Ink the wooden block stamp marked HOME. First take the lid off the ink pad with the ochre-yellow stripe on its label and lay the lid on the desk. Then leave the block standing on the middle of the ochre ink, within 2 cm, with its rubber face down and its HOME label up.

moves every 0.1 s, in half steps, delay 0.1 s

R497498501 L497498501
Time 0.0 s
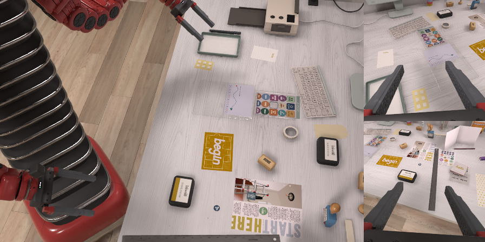C553 R437725361582556512507510401080e348704385 L515739528571557459453495412080e427705527

R505498507497494501500 L494498481500504500500
R515502519495486504500 L489498452502510501500
R525506531492478507500 L485498416504520500500
R528510537490474511500 L480500386508526502500
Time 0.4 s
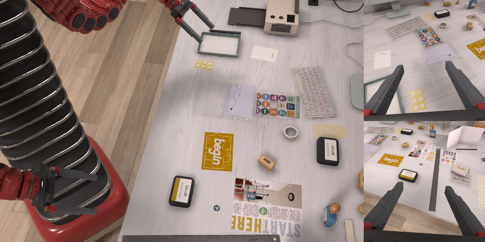C553 R439725362581557514511508401080e349704385 L514740524569558457451495413080e427706525

R527512539489470512500 L477498369508534502500
R527510539489470512500 L472500357508538502500
R526508536490470511500 L471500355510542503500
R525506535488470510500 L471498355510544503500
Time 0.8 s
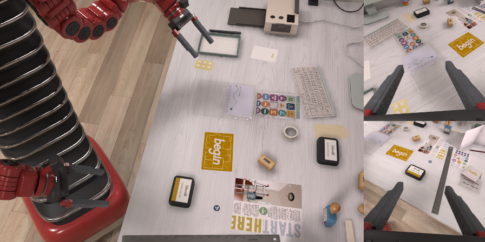C553 R444727368574563523526504404080e356701382 L510740504561561449437498423080e426708517

R523508534487468511500 L472500353510546503500e517498457
R521510533489468512500 L469500354510548503500e520496465
R520508531489468512500 L469500354510548503500e524492474
R521508529489470512500 L468500356511548505500e533490472
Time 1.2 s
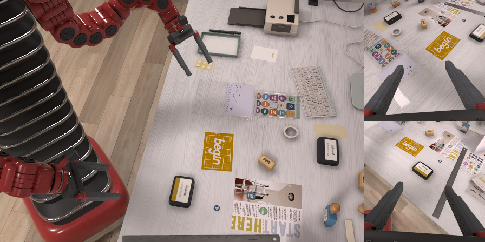C553 R448729373565569531542501409080e363697379 L506741481546565440420502440080e428708509

R520510531487470511500 L468500356512548504500e540484475
R518512530487470511500 L468498356512550504500e548482468
R518510530487470511500 L468498357512550504500e555478467
R520510531489468512500 L468498360512548504500e561480455
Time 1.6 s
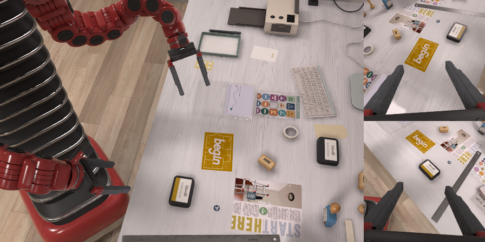C553 R452731378555575537557498418080e372693377 L502741458528570435407503463080e433706505

R520512531489468512500 L468498360512546504500e565480443
R521512529489468512500 L468500360510546503500e567480435
R521514529487470511500 L468500360510544503500e569478427
R518518530487470511500 L468500360510542503500e566480415
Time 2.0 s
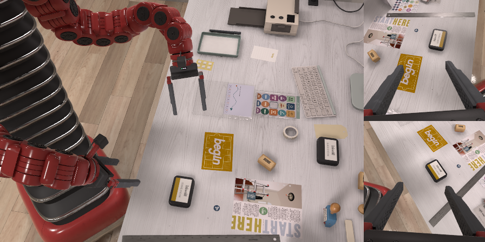C553 R455733382543580541571498429080e381687377 L497742436510575435401502488080e443703497

R521518529488470510500 L469498363510538503500
R521522529487470511500 L471498368510536503500
R521524529488472510500 L473500383508530502500
R520522526488474510500 L477498400506524501500
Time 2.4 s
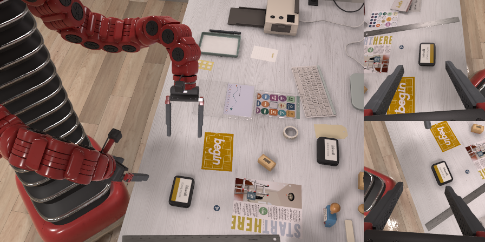C553 R459737387531585542581499442080e392682379 L493742414494578438400500510080e453700483

R514520521492480507500 L484498431504516500500
L489496461503510499500
hold
R496500503497498501500
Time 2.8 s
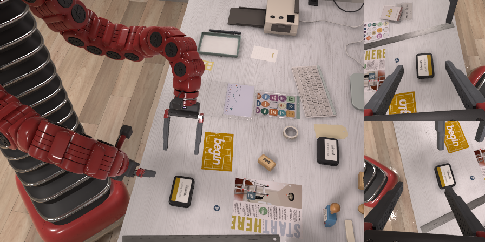C553 R462740390523588542587500451080e401677382 L490742403488580441402499519080e458698471

hold
hold
hold
hold
R495496502 L496496503
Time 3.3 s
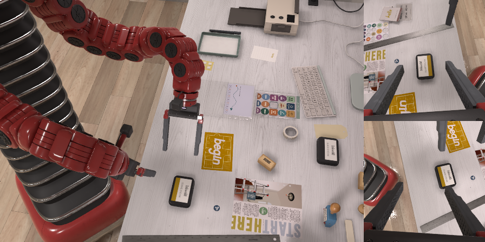C553 R462740390523588541587500452080e401677383 L490742403488580441402500519080e458697470

hold
hold
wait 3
R497506501e504504497 L497504501e502506501
R497518501e503518499 L497518501e502520501
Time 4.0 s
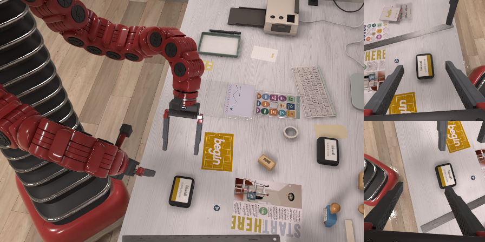C553 R462740390523588541587500452080e401677383 L490742403488580441402500519080e458697471

R497536501e503536499 L497536501e503538499
R497554501e503548499 L497554501e501554498
R497564501e503556499 L498564499e499560497
R497564501e503556499 L498562499e499560497
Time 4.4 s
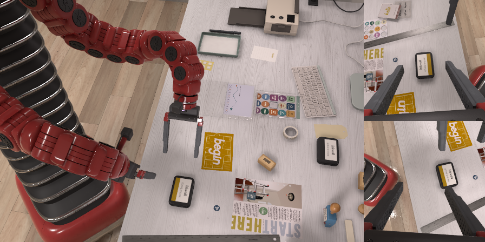C553 R462745390523588541587500451080e401682383 L490747403488580441402500519080e458702471

R496558500e503554499 L497558501e501558498
R496556500e503554499 L497556501e501558498
R497556501e503554499 L497556501e501558498
R498554504e504554500 L497554501e501556498
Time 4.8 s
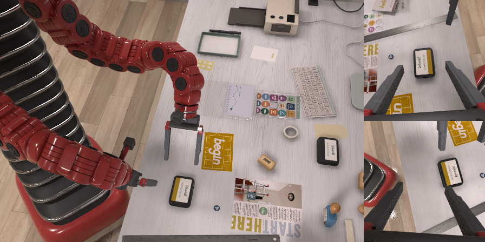C553 R462755390523588541587500451080e401691383 L490757403488580441402500519080e458712471

R497554501e503554499 L498554499e501556498
R497552501e503554499 L497552501e501556498
R497552501e504554497 L497552501e501556498
R497550501e504552497 L497550501e501554498
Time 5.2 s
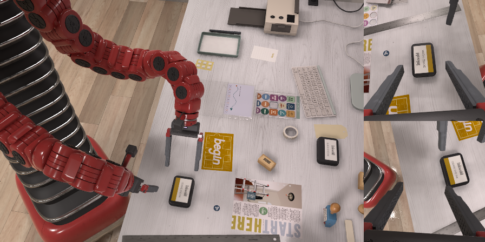C553 R462765390523588541587500451080e401700383 L490766403488580441402500519080e458721471

R497542501e502548496 L497542501e503550499
R496528500e502536496 L497528501e504538500
hold
hold
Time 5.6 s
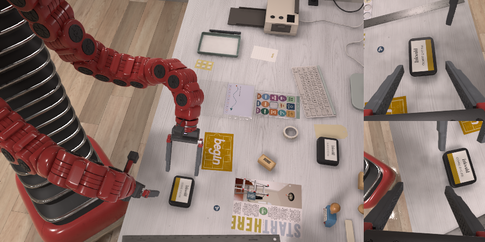C553 R462772390523588541587500452080e401709383 L490774403488580441402500519080e458729471

hold
R499498502 L498498499
hold
hold
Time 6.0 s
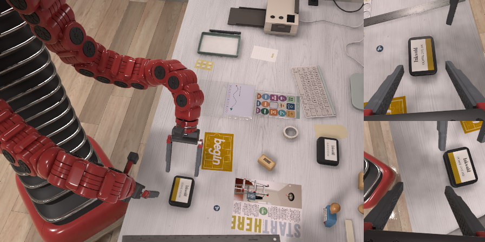C553 R462772390523588541587500452080e401710383 L490774403488580441402500519080e458730471

L500518496
L501538489
L501552485
L499552484
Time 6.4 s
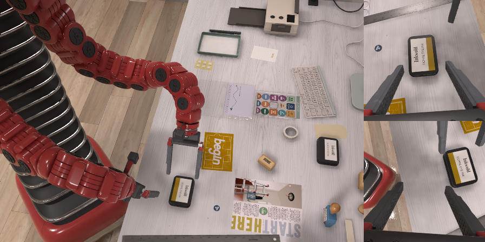C553 R462772391523588541587500452080e401710383 L490778402488580441402499519080e458730470

L499544488499498497500
L498534490
L500520496
hold
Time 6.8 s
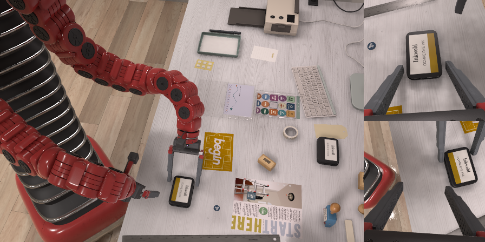C553 R462773390523588541587500452080e401710383 L491785400488579440402500519080e457733468

L498502499
hold
hold
hold
hold
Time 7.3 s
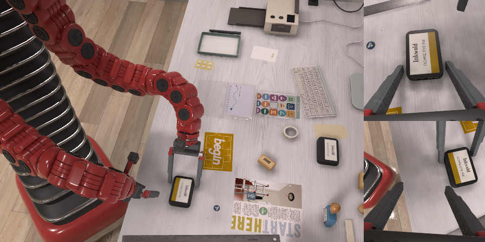C553 R462773390523588541587500452080e401710383 L491786400489580440402500519080e456734467

L497498501500500500460
L497498501500500500460
L497498501500500500460
L497496501500500500460
L497496501500500500490
L497496501500500500490
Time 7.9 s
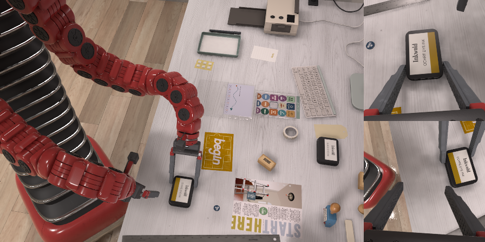C553 R462773390523588541587500452080e401710383 L491786400489580440402500519069e456734467

L497498501501500498490
hold
hold
L498498499500500500500
hold
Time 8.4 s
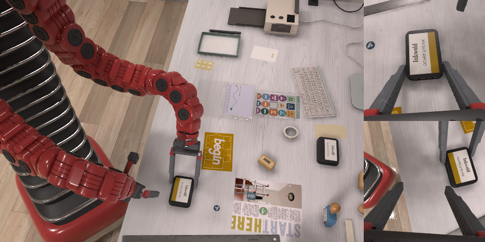C553 R462773390523588541587500452080e401710383 L491786400489580441402500519069e456734468

hold
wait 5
L498496499
hold
hold
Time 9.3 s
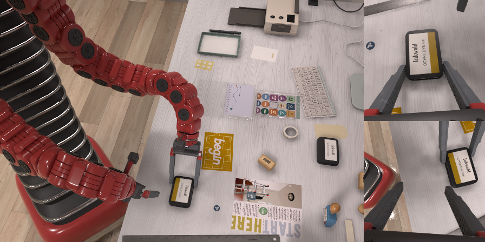C553 R462773390523588541587500452080e401710383 L491786400489580441402500519069e456734467

L487486500500502500500
L473476500500508500500
L447476498500518500500
L426484496500530500500
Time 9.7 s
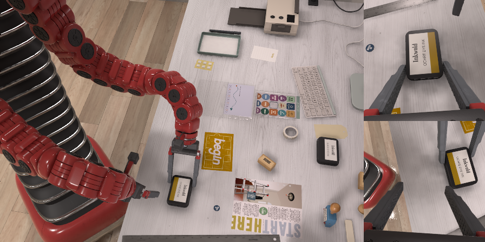C553 R462773390523588541587500452080e401710383 L489784399488580441402501521069e456734468

L412492495499538502500
L410496496499540502500
L417500496499536502500e491504495
L428504495499530502500e493502501
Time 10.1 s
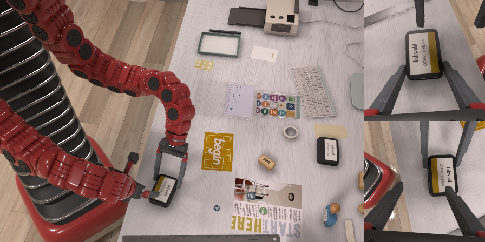C553 R462773390523588541587500452080e401710383 L476783399477580444408501538069e453734467

L448512496e496502503
L469516500
L484514501500504500500
hold
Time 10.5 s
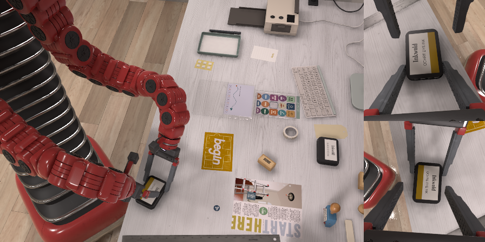C553 R462773390523588541587500452080e401710383 L468785398471580447412500548069e451735468

hold
hold
hold
R503518504
R507536508
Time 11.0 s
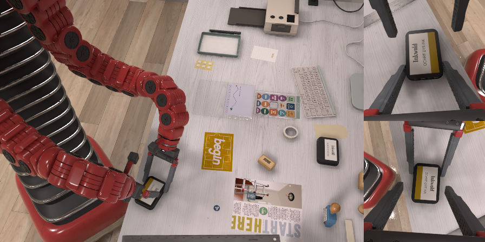C553 R462773390523588541587500452080e401710383 L468786398471580447412500548069e451735468

R510552512
R510550512
R510542507
R507530504
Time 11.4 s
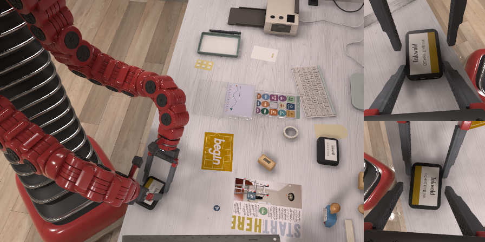C553 R463781392522588542588501452080e403710384 L468786398471580447412500548069e451735468

R504518502
hold
hold
hold
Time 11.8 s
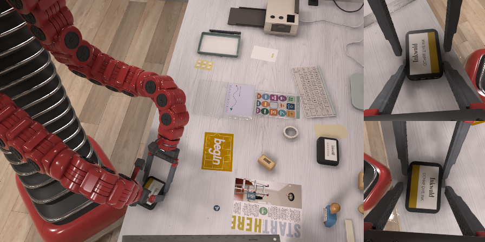C553 R465784392523588541588500452080e405710385 L468786398471580447412500548069e451735468

hold
R497498501500500500460
R497498501500500500460
R497498501500500500460
R497498501500500500460
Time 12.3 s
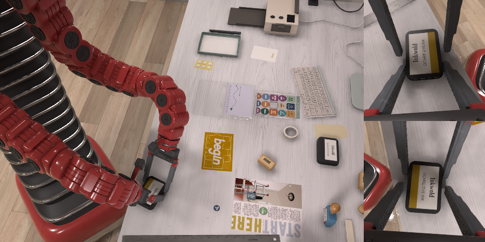C553 R464784392523588541587500452073e405710385 L468786398471580447412500548069e451735468

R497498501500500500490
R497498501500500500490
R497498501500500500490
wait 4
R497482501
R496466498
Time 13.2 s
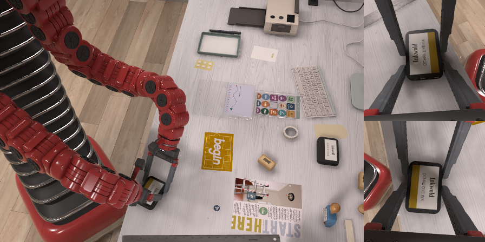C553 R464784392522588541588500452065e405710385 L468786398471580447412500548069e451735468

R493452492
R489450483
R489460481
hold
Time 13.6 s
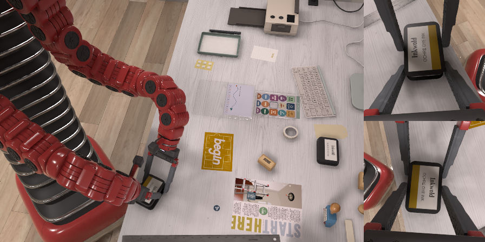C553 R464779392523588541587500451066e403710384 L468786399471580447412500548069e451735468

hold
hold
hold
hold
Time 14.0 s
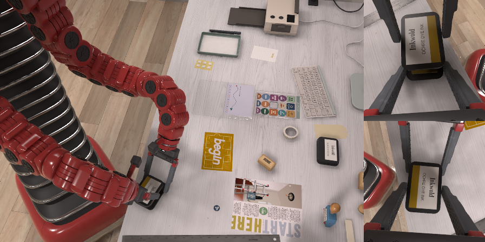C553 R463776390522588541588501452066e403709383 L468786398471580447412500548069e451735468

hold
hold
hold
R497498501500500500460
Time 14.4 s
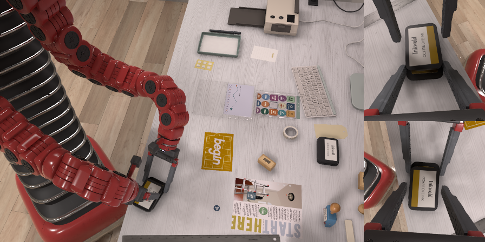C553 R463776390522588541588500452059e403709383 L468786398471580447412500548069e451735468

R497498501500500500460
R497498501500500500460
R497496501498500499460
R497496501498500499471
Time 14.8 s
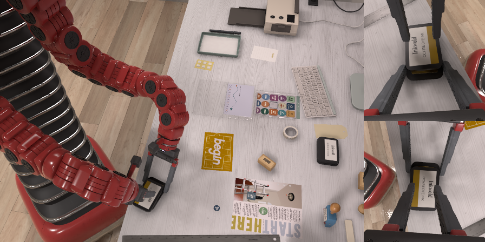C553 R463776390522588541588501452022e403709383 L468786398471580447412500548069e451735468

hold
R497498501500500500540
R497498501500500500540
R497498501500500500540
